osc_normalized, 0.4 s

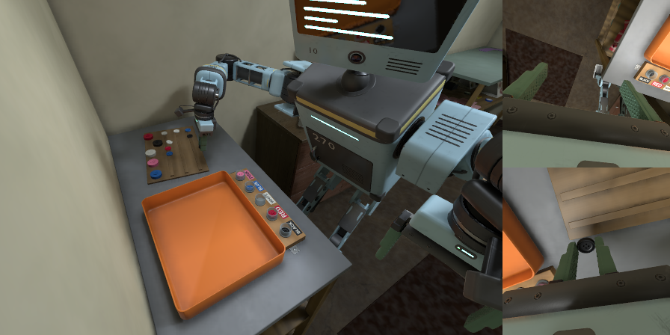R 426 -374 103, 14 -6 -99, -30 -95 1, 27. L 460 363 300, 0 1 -100, 0 -100 -1, 110. Base. Camera 748 319 628, -48 -59 -65, -78 62 3

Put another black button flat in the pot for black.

[-0.026, 0.586, -0.001, 0.025, 0.080, 0.006, 0.61, 0.000, 0.000, 0.000, 0.000, 0.000, 0.000, -1.00, 0.000, 0.000, 0.000]
